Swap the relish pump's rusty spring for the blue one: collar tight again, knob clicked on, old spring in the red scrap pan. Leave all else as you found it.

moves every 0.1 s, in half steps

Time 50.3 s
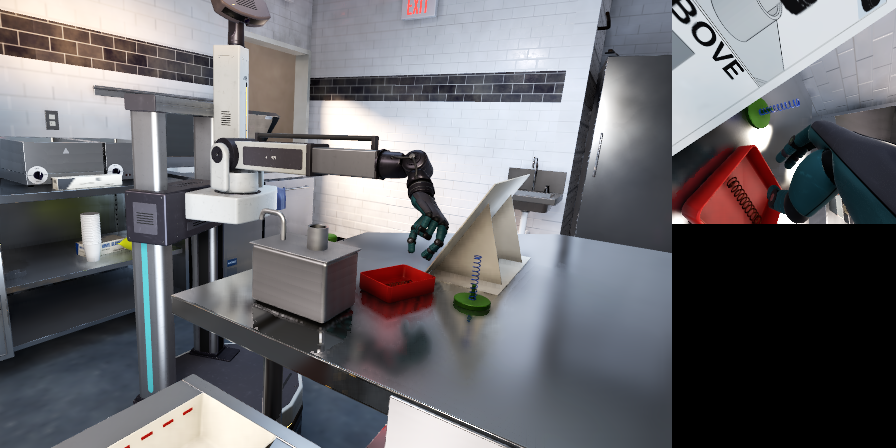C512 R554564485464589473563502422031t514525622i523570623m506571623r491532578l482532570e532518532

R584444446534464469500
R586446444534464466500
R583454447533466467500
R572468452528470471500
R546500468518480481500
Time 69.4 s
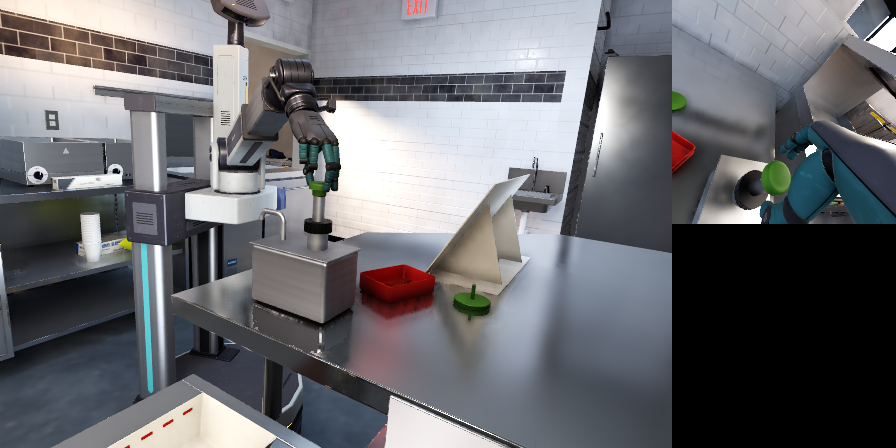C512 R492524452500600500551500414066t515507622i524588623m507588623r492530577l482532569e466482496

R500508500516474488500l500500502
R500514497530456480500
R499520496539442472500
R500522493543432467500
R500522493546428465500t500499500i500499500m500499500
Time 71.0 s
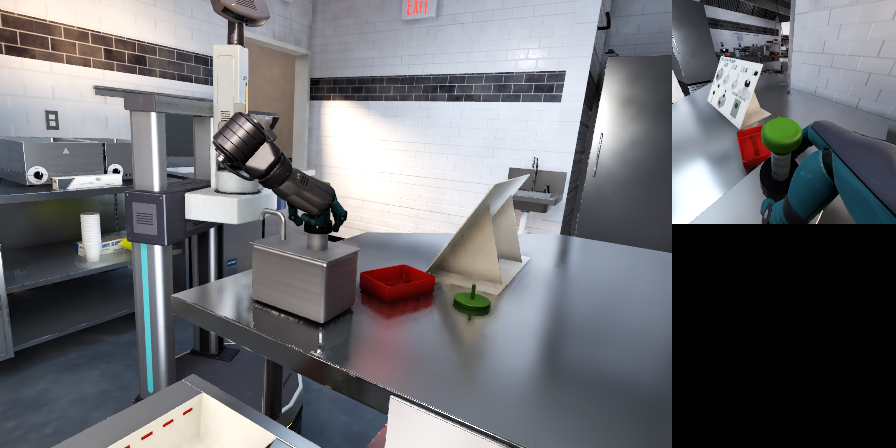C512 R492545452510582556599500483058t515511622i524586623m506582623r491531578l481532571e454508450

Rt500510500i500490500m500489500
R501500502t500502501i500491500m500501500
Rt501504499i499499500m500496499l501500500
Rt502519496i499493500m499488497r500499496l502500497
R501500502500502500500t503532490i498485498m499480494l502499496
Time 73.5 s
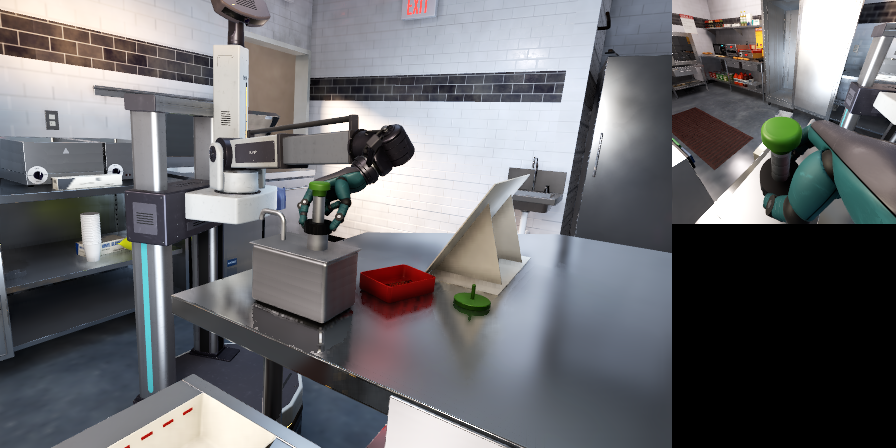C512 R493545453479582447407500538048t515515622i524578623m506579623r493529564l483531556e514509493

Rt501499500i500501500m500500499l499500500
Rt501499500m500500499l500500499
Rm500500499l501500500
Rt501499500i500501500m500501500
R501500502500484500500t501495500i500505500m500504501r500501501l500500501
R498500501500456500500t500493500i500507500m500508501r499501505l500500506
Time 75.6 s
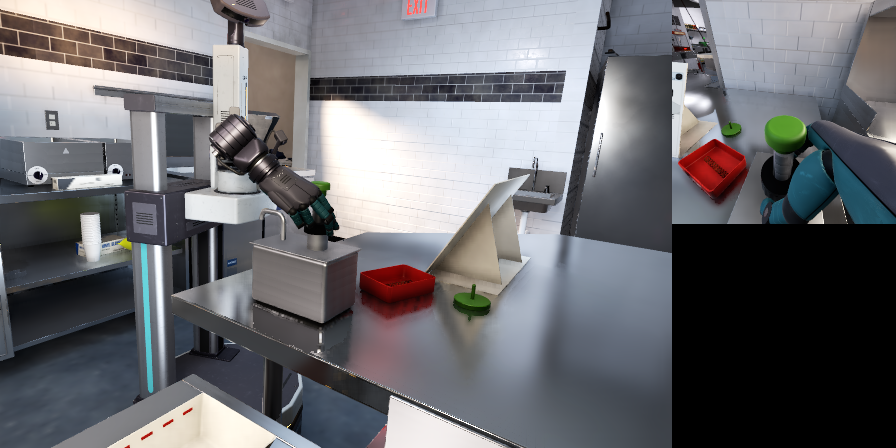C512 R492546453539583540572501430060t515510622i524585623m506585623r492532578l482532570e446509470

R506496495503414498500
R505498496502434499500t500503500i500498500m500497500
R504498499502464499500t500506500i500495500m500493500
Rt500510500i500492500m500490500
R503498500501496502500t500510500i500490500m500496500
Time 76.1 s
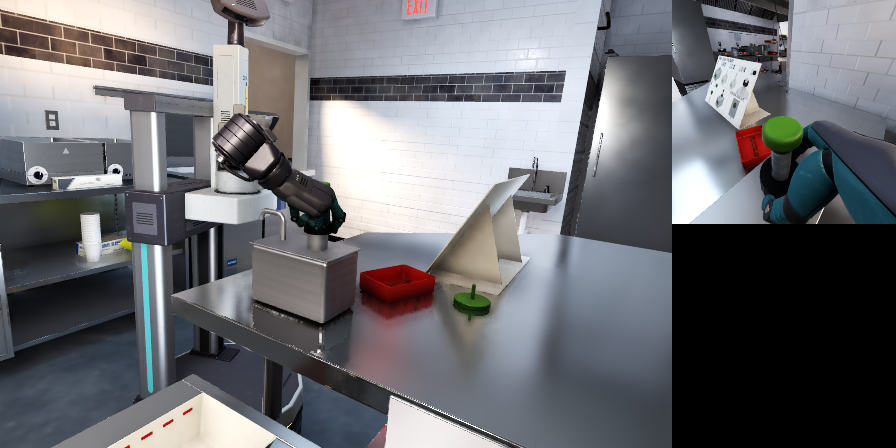C512 R492545452511582556598500482052t515514622i524581623m506581624r492532578l482532570e453509451

Rt500501499i499500500m500497499
R501500502500500500500t501515496i499494500m500489497r500499497l501500498
Rt502530491i498486499m500482495r500499496l501499496
Rt503535489i498482498m499479494r500499496
R501498502500512500500r500499496l502499496
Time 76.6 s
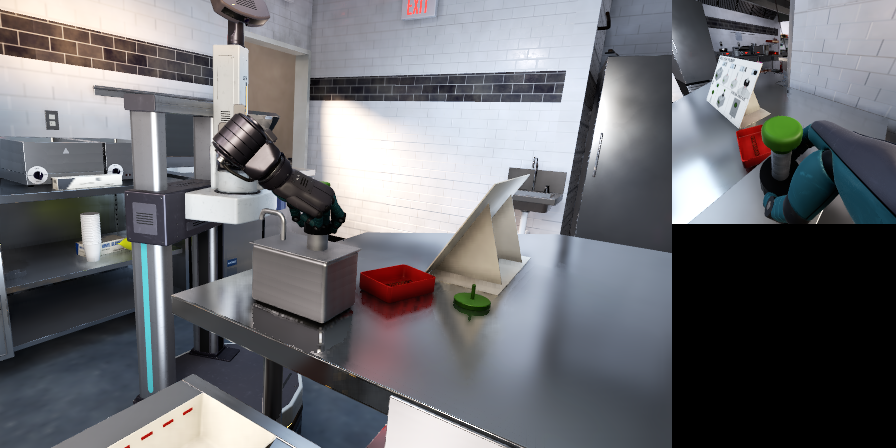C512 R492545452510582556598500483048t515516622i524579623m506580623r492531575l482531566e453509451

R500498503500540500500t503535488i498481497m500477493r500499496l502500496
R498500504500568500500m500478494r500499496l501500496
R495500506500590500500r500499496l501499496
R496500508498602501500i499483498r500499496l500499496
R497502510498606501500r500499496
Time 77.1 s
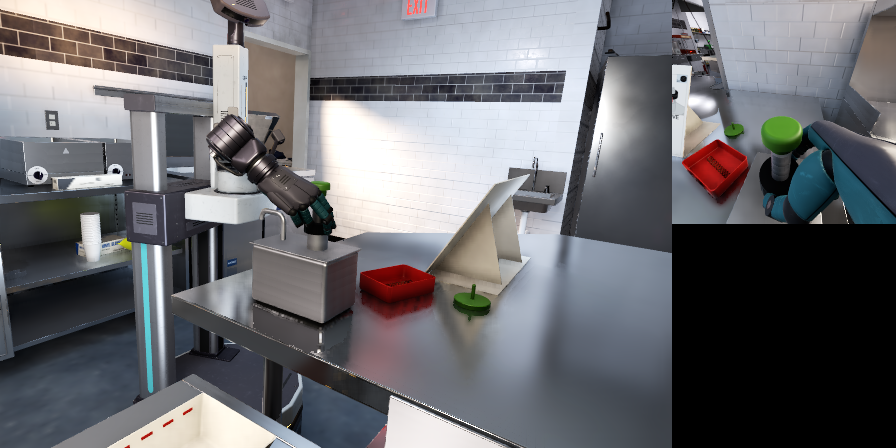C512 R492545452543582538566500425048t515516622i524578623m506579623r492529569l484530560e445509477

R497502510500606503500r500499496
R500502510500606503500m500479494r500500496l500501498
R503504510498604501500
R504502509498600501500
R507502510500598503500r500500497
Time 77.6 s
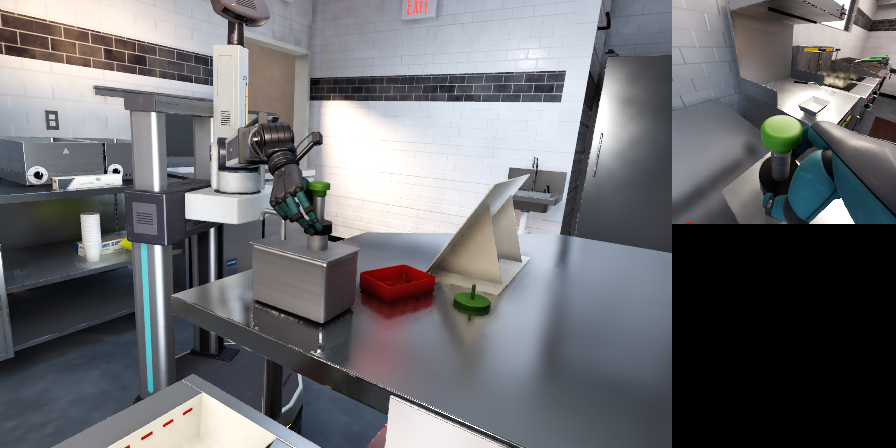C512 R492545453556582486474501403048t515516622i525578623m506579623r492529565l483531556e459509511

R509502508500602503500
R509502506498606501500
R510500503497606502500
R511500501500606503500
R510500500500608503500
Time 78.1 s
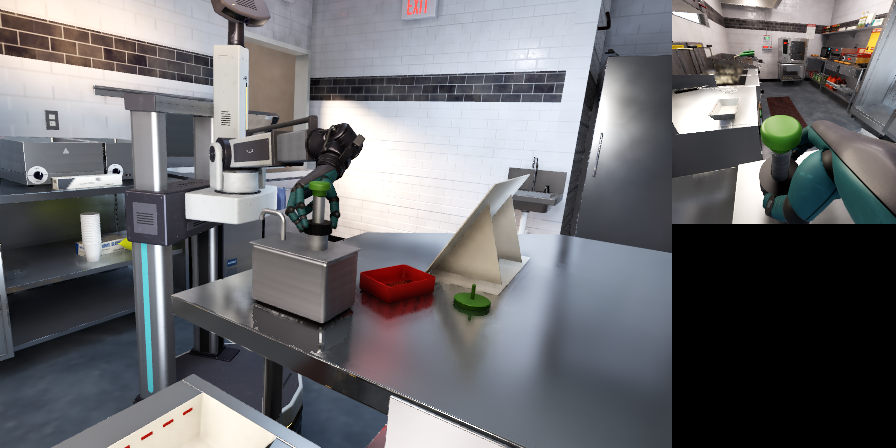C512 R492545454525582448409501458048t515515622i524578623m506579623r492529564l483531556e493509512

R512500499500604503500
R510500497501590502500
R508500497501570502500t502526493i498488499m500485497r500500499
R505498496501540502500t501508499i500497500m500496499r500500499
R500500497501516502500t500499500i501500500m500500499r499500500
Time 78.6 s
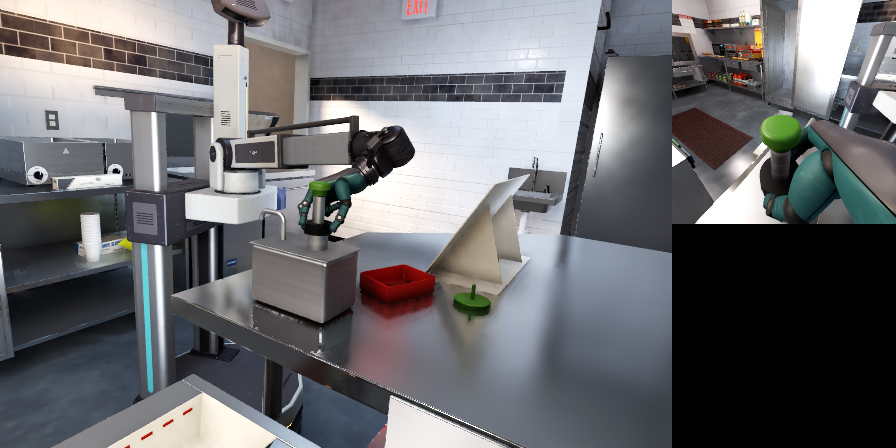C512 R493545453479582446407501538049t514515622i524579623m506580623r492529564l483531556e514509492

Rt501499500i501500500m500500499r499500500
R502500499t501500500i500501500r500500499
Rt501500500m500501501r500500499
Rt501497500i499503500m500503501
Rt501494499i500506499m500507500r500500503l500500502
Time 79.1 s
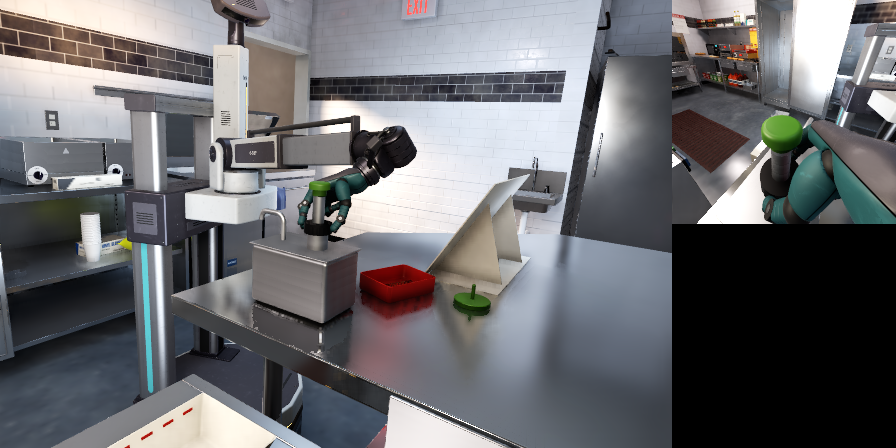C512 R493546453477582447408500540054t514512622i524581623m506582623r492529564l483531556e515509491

Ri500505500r500501507l500500508
R501500502500494500500t500499500i500503500m501503500r500501505l500500506
R498500501500468500500m501499500r499502509l500501509
R496498501502440499500m500498500l500501505
R492498503502416499500t500502500m500498500r499501506l499502504
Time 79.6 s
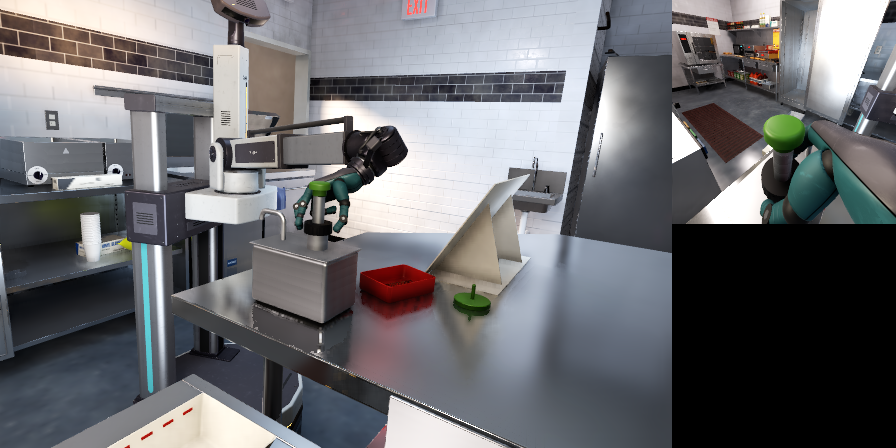C512 R492546453491582444401501517062t515509622i524586623m506586623r492530575l482531566e509509499

R491500502500400500500r500501503l500501502
R493500500497394500500t500501500i500499500l500500504
R493498498499392498500l500500503
R495498496502392499500l500500502
R495498496499394498500
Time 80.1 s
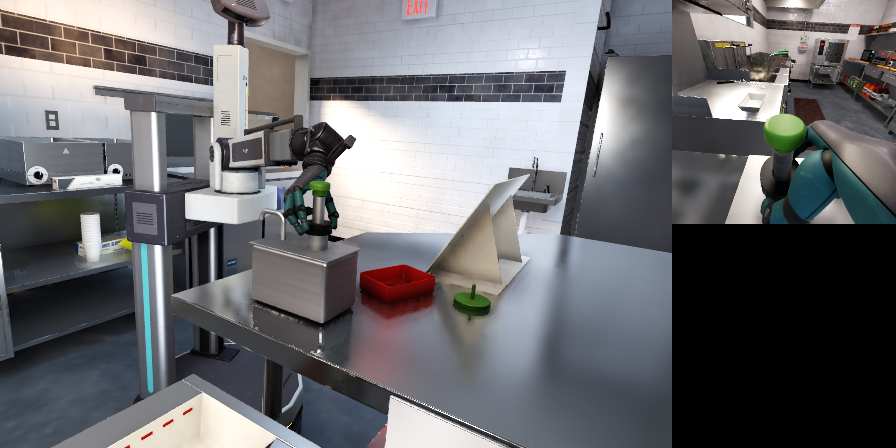C512 R492546453537583458424501435060t515510622i524585623m506585623r492531578l482532570e476510515

R496498495498398497500
R497498492498400497500
R500496490500398497500
R501496489500396497500
R503494490499392496500
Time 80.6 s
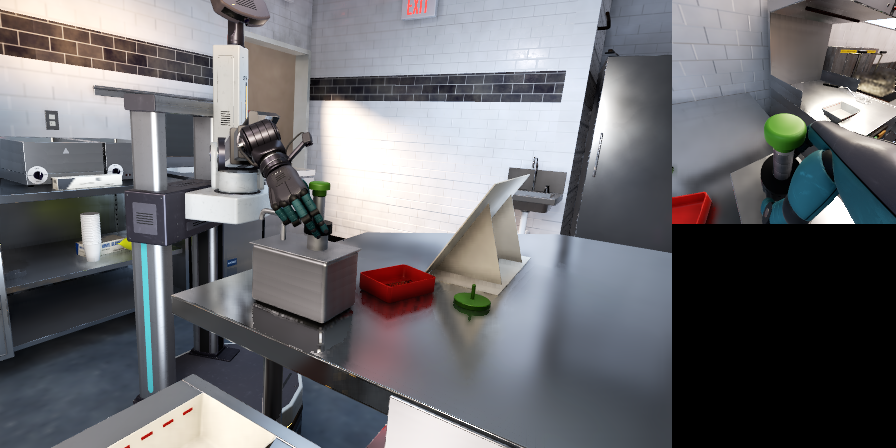C512 R492546453555583512520502402060t515510622i524585623m506585623r492531578l482532570e449509497

R504496492499390496500
R507496492500392497500
R507496492500394497500
R505496494503408498500
R506496495502424499500t500501500m500498500
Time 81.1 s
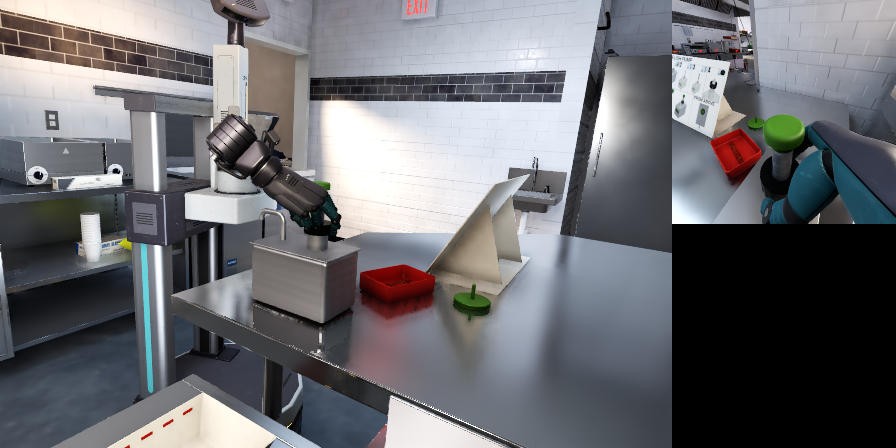C512 R492546453522582553592500462060t515510622i524585623m506585623r492531578l482532570e449509459

R506498498502454499500t500505500i500497500m500495500
R504498499503480500500t500508500i500493500m500492500
Rt500511500i500490500m500490500
R502500503t500505500i500499500m500499500
Rt501509498i499497500m500493498r500499498l501500499
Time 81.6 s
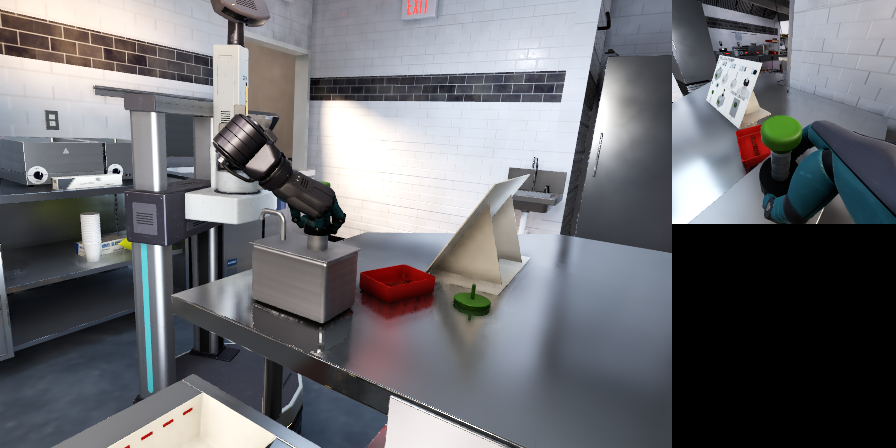C512 R492546452510582557598500482050t515515623i524580623m506580624r492531578l482532570e454509450

Rt502523494i498490499m500486496r500499496l501499497
Rt503534488i498481498m499479493l501499496
R501498502500502500500r500499496l502499496
R500498503500528500500t504536487i498480497m499477493r500499496l502500496
R497500502500558500500r500499496l501500496
R495500504498582501500i498482497m500478494r500499496l501499496
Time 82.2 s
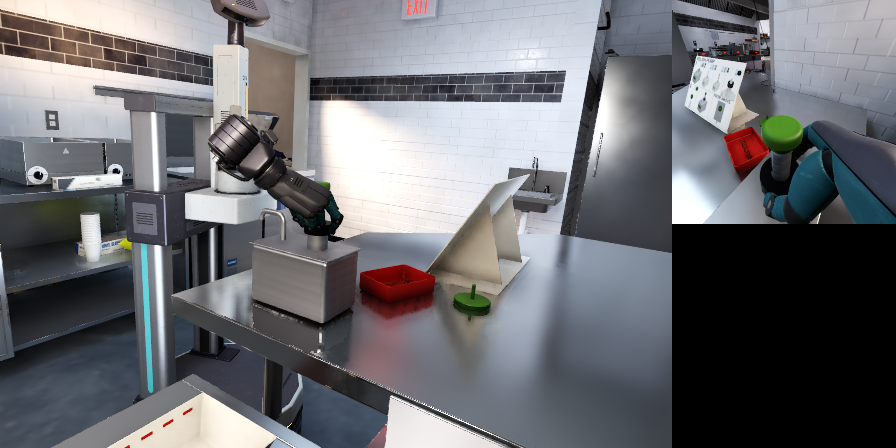C512 R492546452522582553592500462047t515516622i524578623m505579623r492530573l484531563e449509458

R495500506498598501500r500499496l500499496
R494500509498606501500t503537487i498483498m500479494r500499496l500500497
R497502510498606501500r500499496l500500498
R500502510498606501500r500499496l500501498
R501502512500606503500
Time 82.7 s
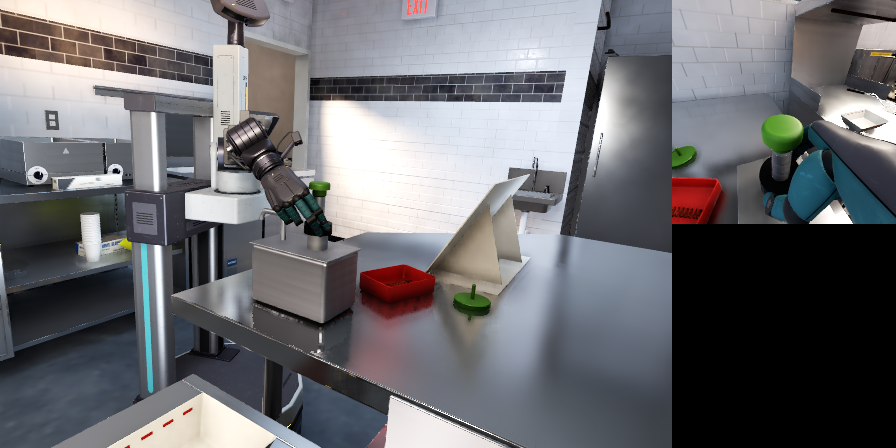C512 R492546453556582512520501402047t516516622i524578623m506579623r492528567l483531558e448510497

R503504510500602503500r500500497
R504504509498598501500
R506502508498600501500
R508502507500604503500
R509502506500606503500t501537487r500501498
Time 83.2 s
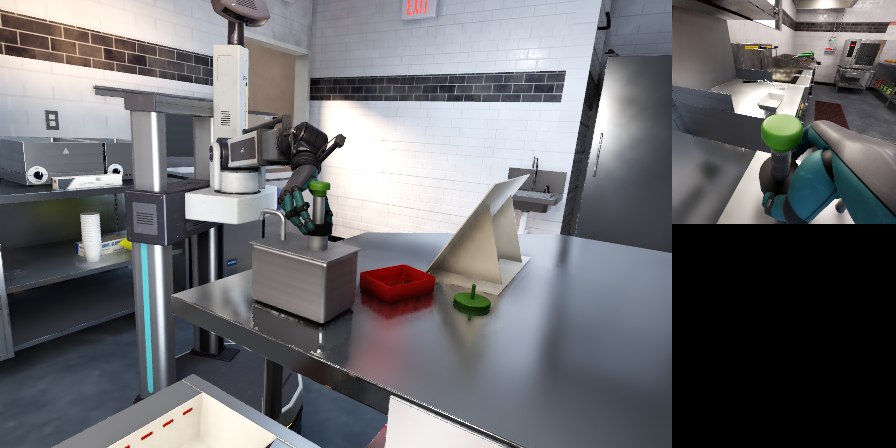C512 R492546453546582466439501421047t516516622i524579623m506579623r492528565l483531557e475510516

R510500503498608501500
R511500501498608501500
R510500500501608502500
R509500498501596502500
R509500498501580502500t502534490i498485498m500482495
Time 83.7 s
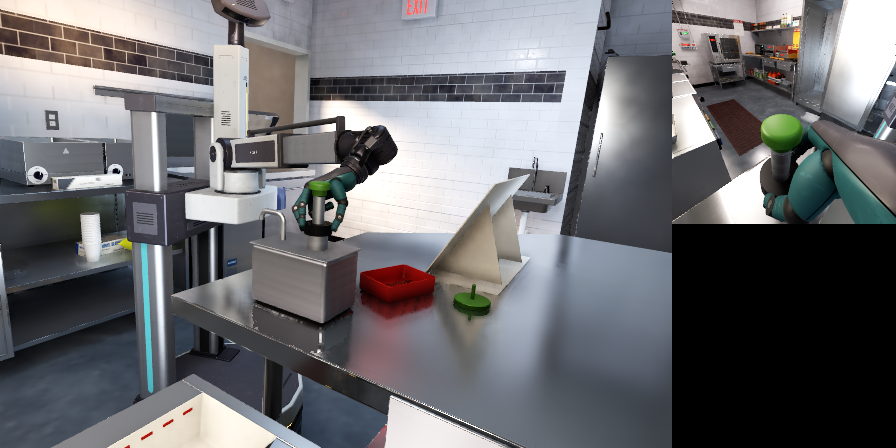C512 R492546453492582443401501516047t515516622i524578623m506578623r492529565l483531557e509509500

R506500498501554502500t501516497i499493499m500492498
R503500498501524502500t501500500i501500500m501500500r500500501
R502500499501508502500t501499500i500501500m500501500r500500501
Rr500500499
Rt501500500i499500500r500500499
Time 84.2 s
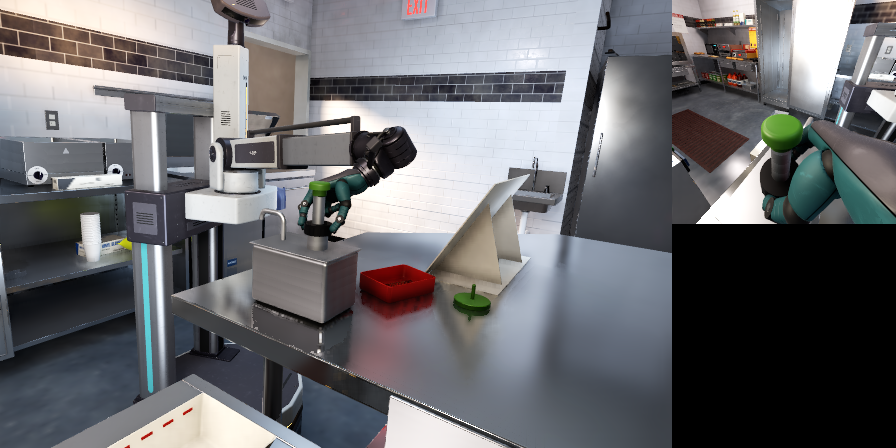C512 R493546453477582447408500540051t515514622i524580623m506580623r492529565l483531557e515509491

R502500499500498500500t500499500i500501500m500501500
R500500500500478500500t500495500i500505500m500505500r500500502l500500502
R497500502500450500500t500494500i500508500m501508500r500500505l499501505
R495500504500424500500t500497500i500505500r499502509l499500506
R494498502500406500500i500501500m500501500l500500509
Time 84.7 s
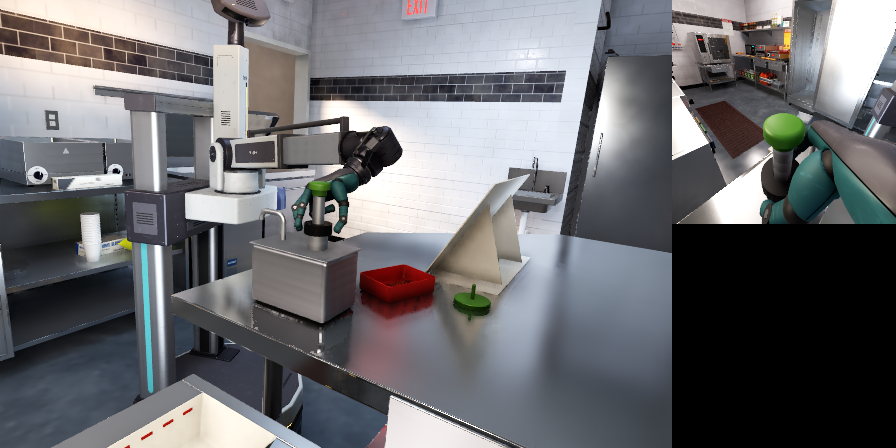C512 R492546453496582443400500507064t515508622i524587623m506588623r492529570l482532561e506510502

R491498502500396500500t500502500i500498500m500498500r499502507l500501508
R492500499500392500500l500501506
R493500498500392497500l500501502
R496498495500392497500m500499500l500500502
R496498495499396498500
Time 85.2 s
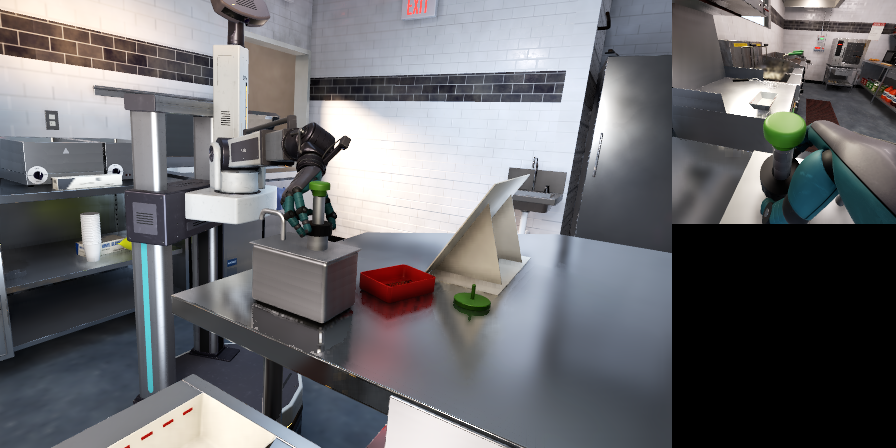C512 R492547453546583468441501419060t515510622i524585623m506586623r491531578l482532569e471510515

R497498492498400497500
R498496491499400496500
R500496490500398497500
R503496490498394497500
R504494489499392496500
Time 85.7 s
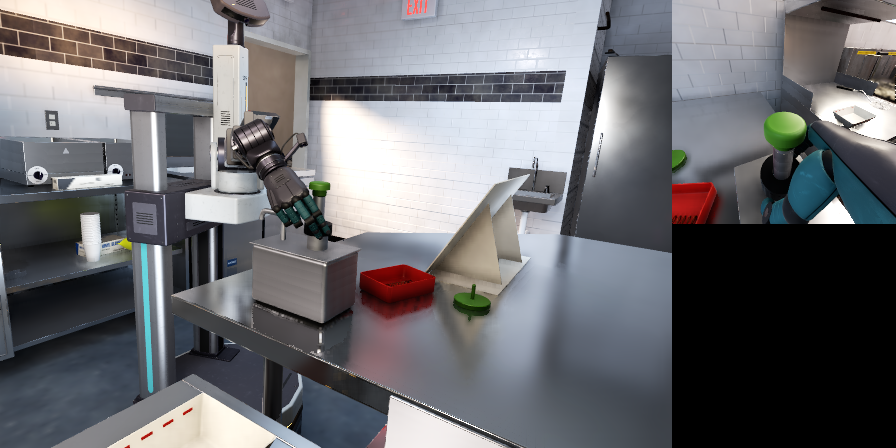C512 R492547453553583519532501405060t515510622i524585623m506585623r491531578l482532570e448510493

R506494491500392497500
R507496492500392497500
R508498494503400498500
R506496495503416498500
R506496498502440499500t500503500i500498500m500496500
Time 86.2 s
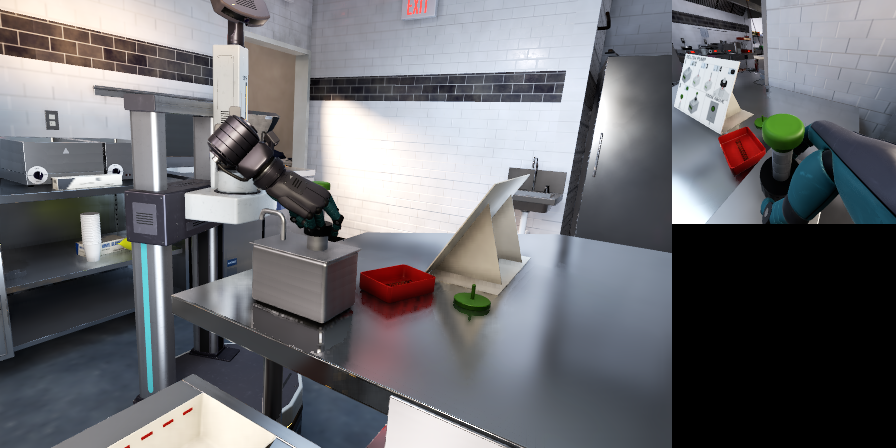C512 R492546453517582554595500469060t515510622i524585623m506585623r491531578l482532570e451509456

R504498499502470499500t500507500i500494500m500493500
R503500500503490500500t500510500i500491500m500490500
Rt500510500i500489500m500496500
Rt500504499i499500500m500496499
Rt501518496i499493500m500488497r500499496l501500498
Rt503532490i498486499m500481495l502499496
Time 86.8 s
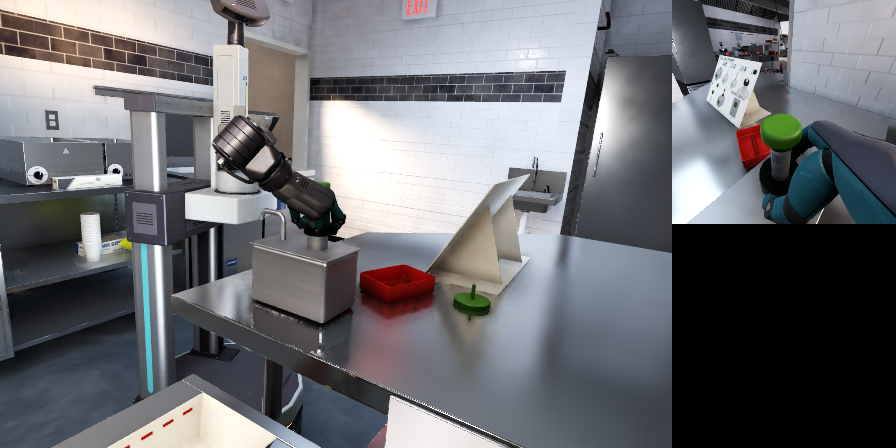C512 R492546452510582557598500482050t515515622i524580623m506580623r491531577l482532569e454509450

Rt503535488i498482498m499479494r500499496
Rt503536487i498481497m499478493r500499496l502499496
Rt504535488r500499496l501499496
Rr500499496l501499496
Rm500479494r500499496l501500497
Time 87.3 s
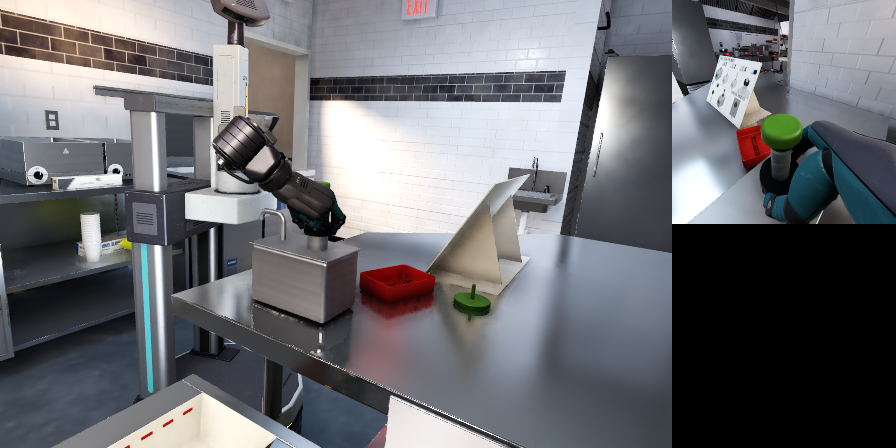C512 R492546452510582557598500483048t515516622i524579623m505579623r492529572l484530562e454509450

R501498502498506501500r500499496l501500497
R500498503498532501500r500499496
R496500505500562500500r500499496l500500498
R495500506500588500500
R496500508500604500500t503536487r500500496l500501499
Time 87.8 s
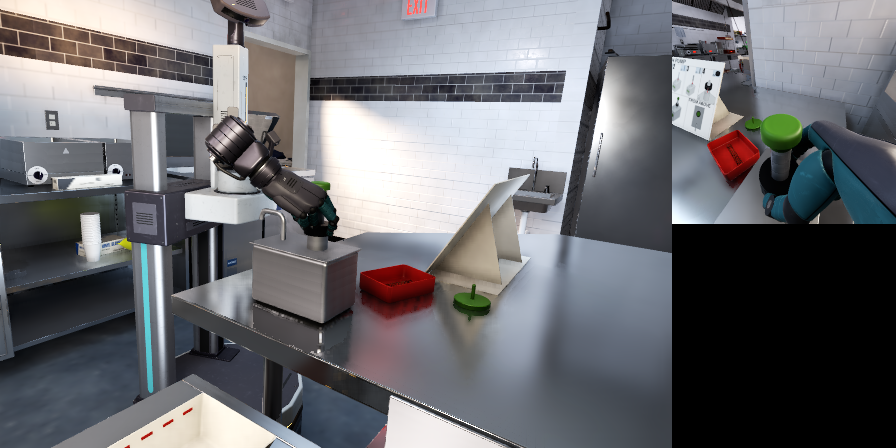C512 R492546452532582548582501443048t515515622i524578623m506579623r492528567l483530558e446509466

R497502510498610501500
R499502511498610501500
R500502510498606501500
R503502510500602503500
R504502509500600503500
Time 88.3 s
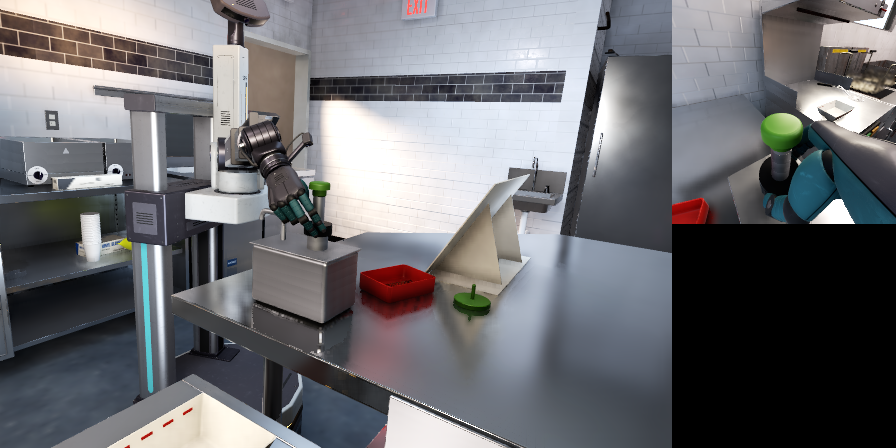C512 R492546453557582499495501400048t515516622i524578623m506579623r492528565l483531557e453510505

R506502508498598501500
R506502508498600501500
R508502507500606503500
R511500504500610503500
R511500501500612503500
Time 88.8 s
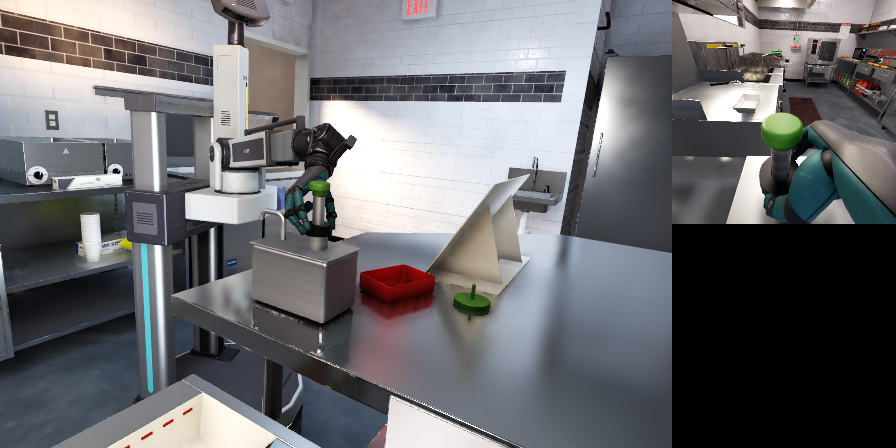C512 R492546454536582456421501439048t514516622i524578623m506579623r492528565l483531557e484510515

R510502500500614503500
R508502501500614503500
R507502502501598504500t514534489m498477493r500501498
R506502501501566504500t519534489
R504504495501538504500t522533489i496482497r500501498
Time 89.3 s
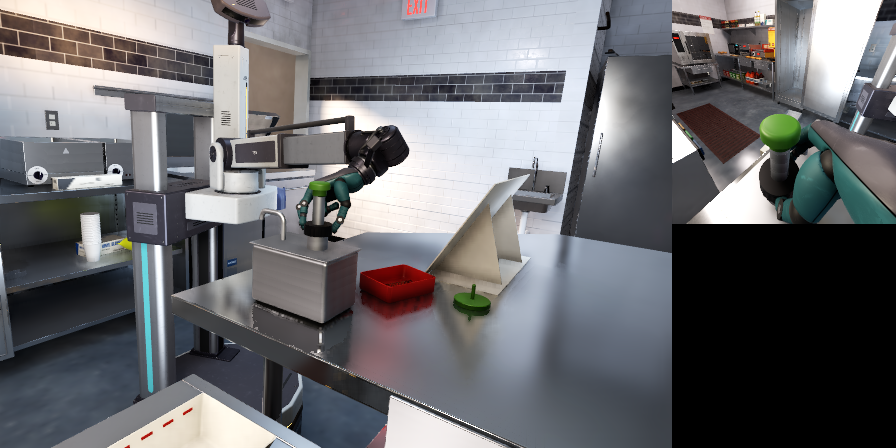C512 R493546454484582445405501530044t500520619i526578623m507579623r492529565l483531557e513509495

R501504494501520502500t526532490i495481497
R499504496501510502500t528531490
Rt529531490
R500504490i497480497m499482494
hold
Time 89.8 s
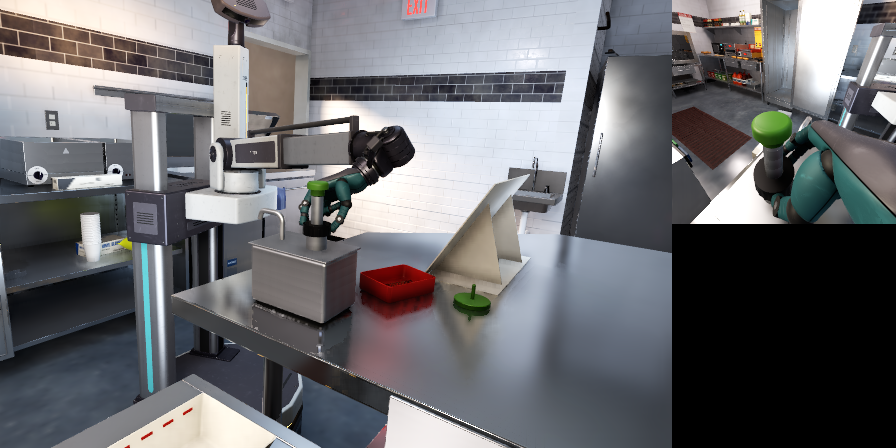C512 R493546455480582447407500536042t507520620i524579623m506575622r492529564l483531557e514509493

hold
R500504490498502501500t512516497i498490499m500492498r500500499l501500500
Rt499500500i500499500m501500500r500500501l500500501
R498504491500502500500t500499500i500501500m500501500r499500500l500500501
Rr500500499l500500501
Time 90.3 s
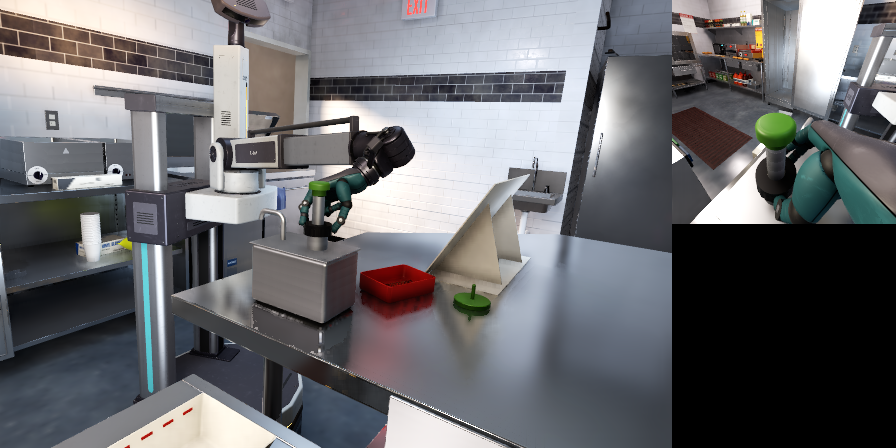C512 R493546455480582447407500536045t502519620i524581623m505578622r492529565l483531557e514509493

Rt504499500i500501500m501500500r500500499l500500499
Rt505499500i500501500m501500500
Rt506494501i500505500m501504500r500500501l500500501
R498498491t511489502i500508500m501509500r500500503l500500502
R500480493t513486502i500508500m501512500r499501509l500501507
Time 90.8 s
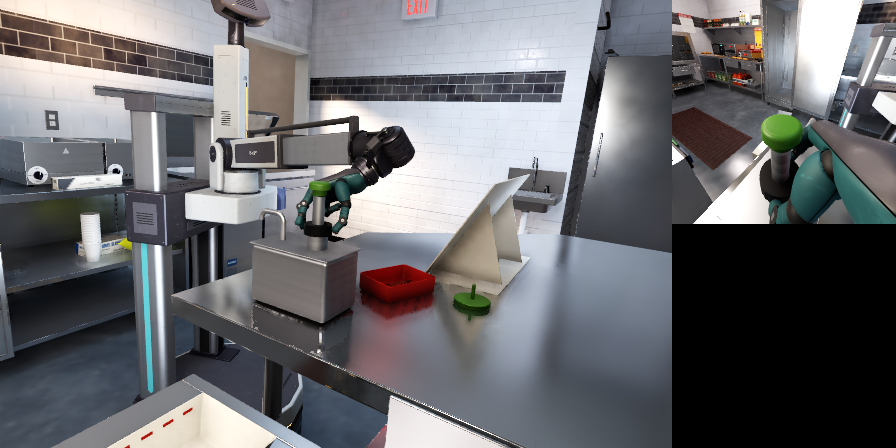C512 R493546453479582447407500536057t507512621i524586623m506583623r492529566l483531557e514509492

R500456497500496500500t512491501m501508500l500501510
R500428500504478499500t504498501i500501500m500502500r499502508l500501509
R498406501510458500500t500502500i500498500m500498500r500501503l500500505
R497392502514444499500t498503500r500501503l500500504
R502388503516440498500t499498500i500502499m500503500l500501502
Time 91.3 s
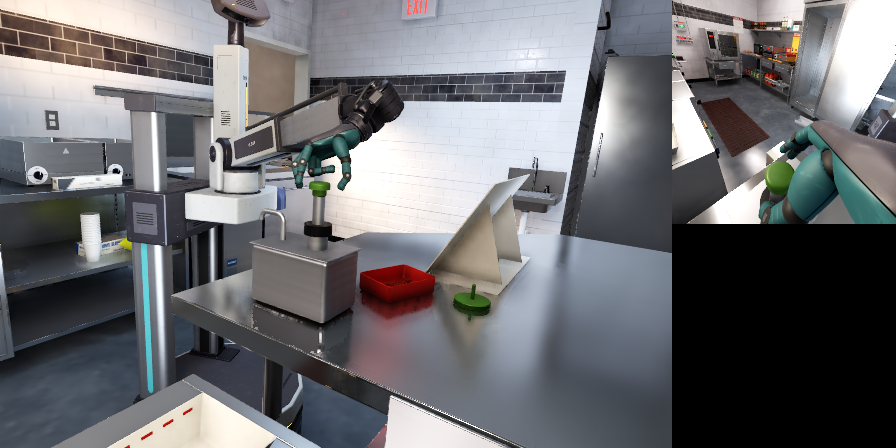C512 R493522453498587451400500503067t515506622i524588623m506588623r492531577l482531568e508490498

R527408512520444500500t500494500i500507499m500507500l500501502
R550434519522454503500t500490500i500510498m500510500l500501502
R553460520518468504500t500492500m500508500
R542478516512480503500t500495500i500504499
R522490509506490501500
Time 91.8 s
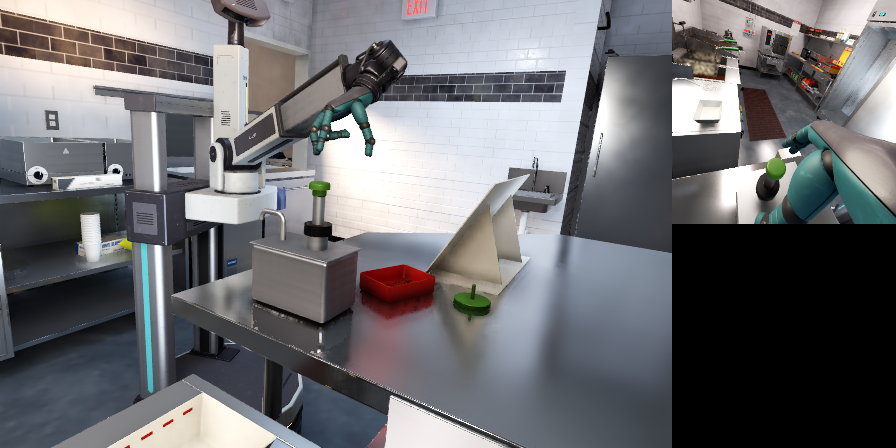C512 R503508458510594467404500471088t515496622i524599621m507599623r491531578l482532570e508472504

R507498502
hold
hold
hold
hold
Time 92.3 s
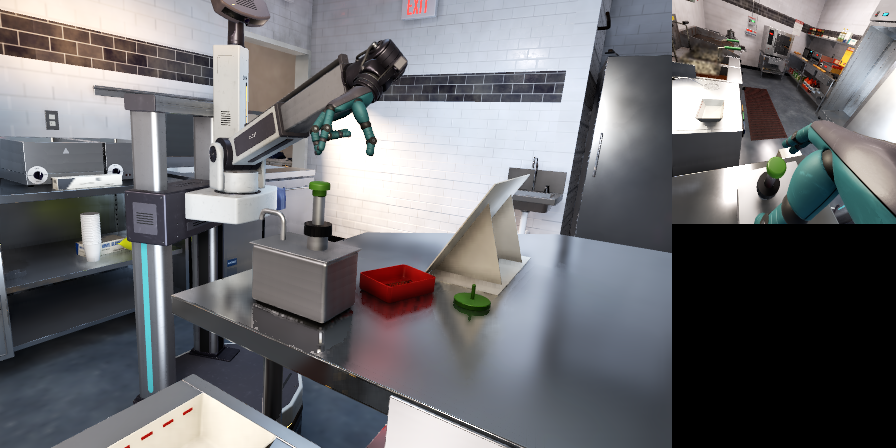C512 R504508458511594467405500470089t515496622i524599621m507600623r491531578l482532570e509471505

R500500500
hold
hold
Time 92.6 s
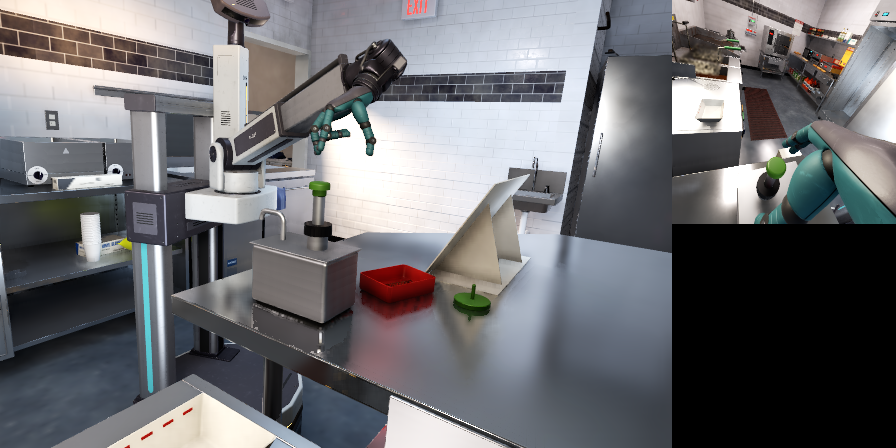C512 R503508458511594467405500470089t515496622i524599621m507600623r491531578l482532570e508471505

hold
hold
hold
hold
hold
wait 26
done
